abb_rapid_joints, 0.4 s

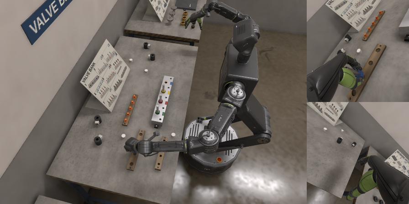R joints 105 105 -75 118 -88 82 -167, 335 -470 219, -1 -1 -100, 100 0 -1, 96, tips 15 -12 123, 23 106 124, 6 106 125, -10 40 66, -21 39 60. L joints 96 73 -106 63 125 -54 -51, 517 531 55, 0 0 -100, -88 48 0, 20, tips 16 -28 124, 24 -61 125, 7 -65 125, -9 -40 59, -21 -40 54. Torso joints 351. Base. Camera 282 1034 1212, 15 -59 -80, -97 -24 -1
T_ROB_R: MoveAbsJ [104.7,105.3,-75.2,117.6,-88.2,81.9,-167.2], vmax, fine, tool0;
T_ROB_R: g_MoveTo 96.0;
T_ROB_R: Set_thumb [15.1,-12.3,123.0];
T_ROB_R: Set_index [23.2,105.5,124.3];
T_ROB_R: Set_middle [6.1,106.3,125.3];
T_ROB_R: Set_ring [-10.1,40.1,66.3];
T_ROB_R: Set_little [-21.3,39.2,60.0];
T_ROB_L: MoveAbsJ [95.6,73.1,-106.3,62.7,124.6,-54.1,-51.0], vmax, fine, tool0;
T_ROB_L: g_MoveTo 19.7;
T_ROB_L: Set_thumb [15.9,-28.4,123.9];
T_ROB_L: Set_index [24.0,-61.4,125.4];
T_ROB_L: Set_middle [6.6,-64.7,125.3];
T_ROB_L: Set_ring [-9.4,-39.8,59.3];
T_ROB_L: Set_little [-21.1,-39.6,53.7];
Set_torso [350.8];
Set_base [0.0,0.0,0.0];

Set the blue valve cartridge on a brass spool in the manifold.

T_ROB_R: MoveAbsJ [104.7,105.3,-75.2,117.7,-88.2,81.8,-167.2], vmax, fine, tool0;
T_ROB_R: Set_thumb [14.9,-12.0,123.1];
T_ROB_R: Set_index [22.6,105.6,124.3];
T_ROB_R: Set_middle [5.4,106.3,125.3];
T_ROB_R: Set_ring [-10.1,40.3,66.2];
T_ROB_R: Set_little [-21.1,39.3,60.0];
T_ROB_L: MoveAbsJ [107.1,78.8,-108.6,94.4,90.3,-51.2,3.7], vmax, fine, tool0;
T_ROB_L: g_MoveTo 4.0;
T_ROB_L: Set_thumb [16.8,-47.4,117.4];
T_ROB_L: Set_index [22.0,-52.8,122.3];
T_ROB_L: Set_middle [5.5,-53.2,120.8];
T_ROB_L: Set_ring [-9.9,-40.4,57.1];
T_ROB_L: Set_little [-21.0,-40.3,51.9];
Set_base [-0.1,0.0,0.0];
